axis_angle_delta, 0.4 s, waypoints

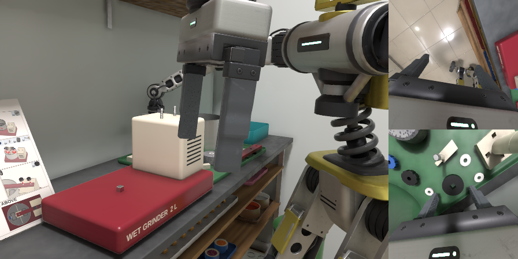R 405 -588 48, 0 0 -100, 95 33 0, 74. L 422 330 280, 10 1 -100, 10 -100 0, 110. Base. Camera 488 611 348, -19 -96 -20, -98 19 3

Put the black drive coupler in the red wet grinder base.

right position: -0.2 0.8 -2.8; rotation: -0.71 0.03 -0.71 0.7
left position: 0.0 0.0 0.0
base: 0.0 0.0 0.0
